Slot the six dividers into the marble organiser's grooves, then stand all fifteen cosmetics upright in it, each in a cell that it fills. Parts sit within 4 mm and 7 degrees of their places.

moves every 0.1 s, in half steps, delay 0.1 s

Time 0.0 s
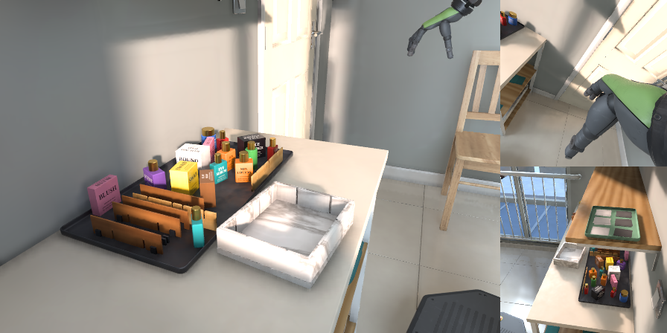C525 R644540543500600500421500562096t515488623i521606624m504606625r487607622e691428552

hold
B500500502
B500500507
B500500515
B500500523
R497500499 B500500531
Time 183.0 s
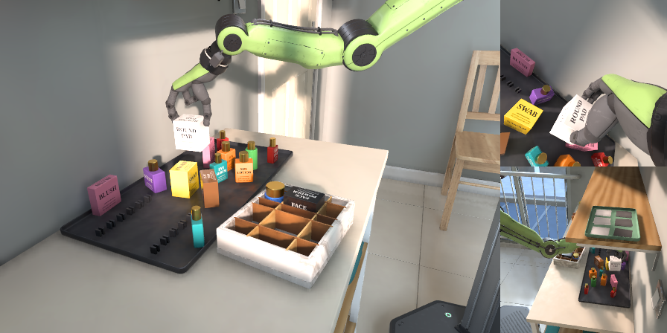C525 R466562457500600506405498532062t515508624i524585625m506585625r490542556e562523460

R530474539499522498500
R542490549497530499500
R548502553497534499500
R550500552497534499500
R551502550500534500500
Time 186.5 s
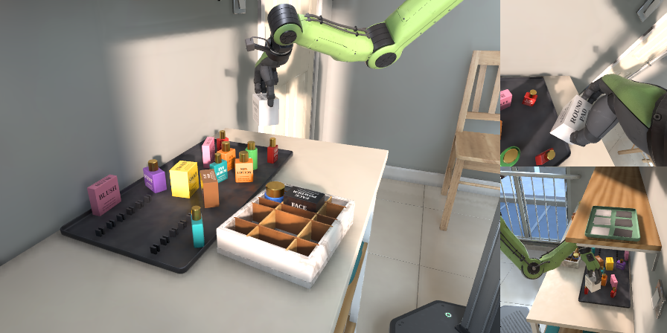C525 R513560489503600506475494597062t515508624i524585625m506585625r490542556e585528489

Rt502512500r500501500 B500500502
B499500510
B497500521
R499498498 B495500533
B493500543
R501498497 B491500553
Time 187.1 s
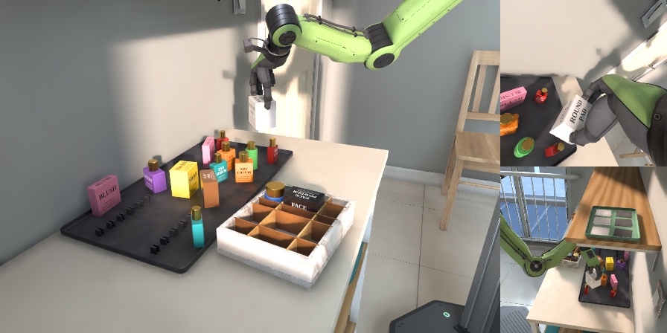C525 R509560478502600506468495595062t516508625i524585625m506585625r490543556e580528482

R501498497t500512499 B490499560
B489499567
R499498498500500500500 B489499573
B489499576
B488499579
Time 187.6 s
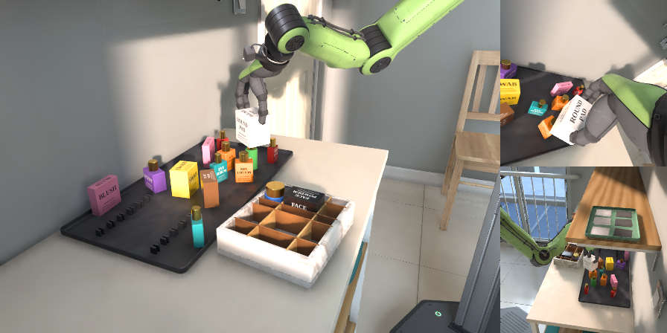C525 R503560442501600507446495584062t516508624i524585625m506585625r490543556e571528462

B488499579
R502498499 B489499577
B490499573
Rt499512500 B490499568
B491499561
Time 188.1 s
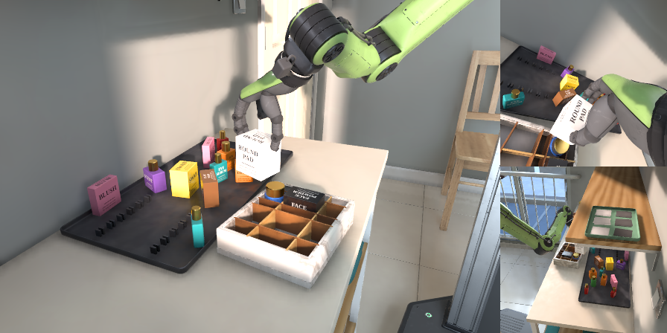C525 R507560400499600506425495566062t516508624i524585625m506585625r490543556e567528439

B493499552
B495499542
R500500500 B496499531
B498499520
hold
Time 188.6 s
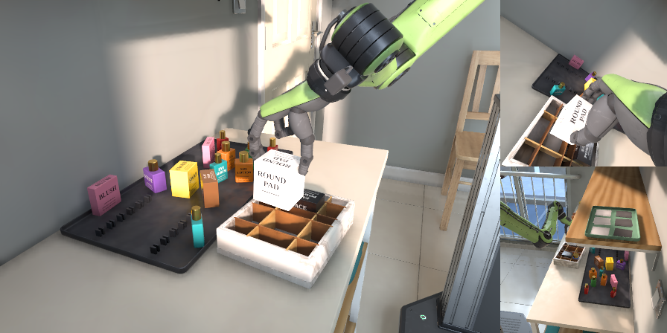C525 R514560378498600506416495553062t514507625i524585625m506585625r490543556e567528428

R499500503
hold
hold
hold
hold
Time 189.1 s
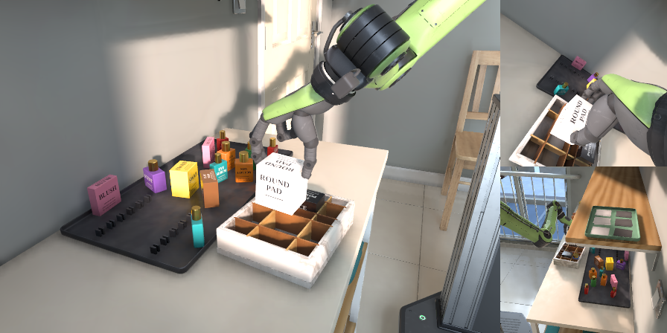C525 R514560377497600506415494553062t514508625i524585625m506585625r490543556e567528428

hold
hold
R509534511 B500500500
R516564521499502498500
R515558520
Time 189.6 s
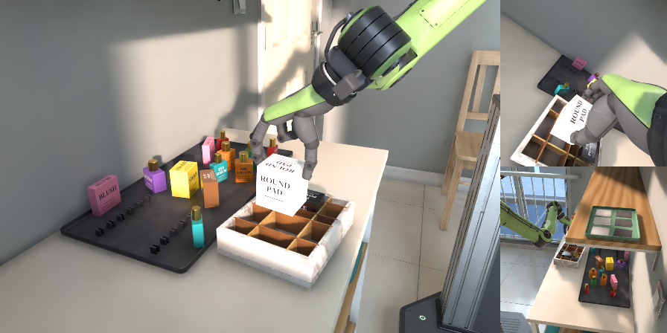C525 R516564378498600507415495553062t514508625i524585625m506585625r490543556e569530430

R505526507t502513500
R500510500
R500508500
hold
hold
